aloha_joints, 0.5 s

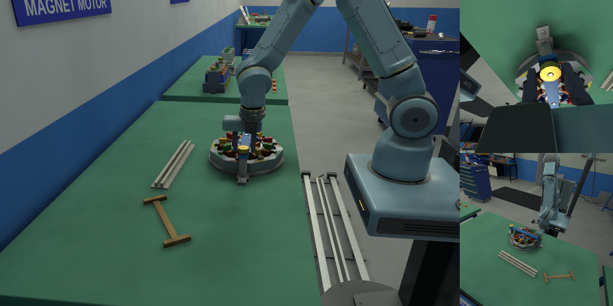R joints 13 29 24 121 -31 39 -73, 480 46 102, 0 0 -100, 100 -1 0, 37. Torso joints 544. Base. Camera 450 920 498, 9 -90 -43, -99 -10 1
[0.220, 0.506, 0.421, 2.113, -0.547, 0.686, -1.278, 0.51, 0.544, 0.000, 0.000, 0.000]

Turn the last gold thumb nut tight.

[0.447, 0.582, 0.679, 2.084, -0.785, 0.780, -2.209, 0.51, 0.544, 0.000, 0.000, 0.000]
